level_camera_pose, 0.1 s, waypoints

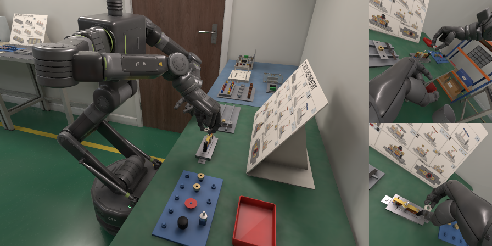R 78 392 651, 1 100 0, 93 -1 -36, 11, tips 16 32 125, 24 58 125, 6 59 125, -10 41 60, -22 41 53. L -8 422 850, -67 21 -71, -73 0 68, 19, tips 15 -23 125, 15 -71 125, 6 -44 74, -10 -40 66, -21 -39 60. Base. Camera 491, 1 50 87, 100 -1 0
R519598413501600500593499464011t500500500i500500500m500500500r500500500l500500500 L498605462433521429427500568019t500500500i500500500m500500500r500500500l500500500 B500500500

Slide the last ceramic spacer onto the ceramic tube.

R523601423501600500594499465000t500506498i499498500m500496498r499500499l500499501 L498605463433521429427500569020i499500500m500500501r500499500
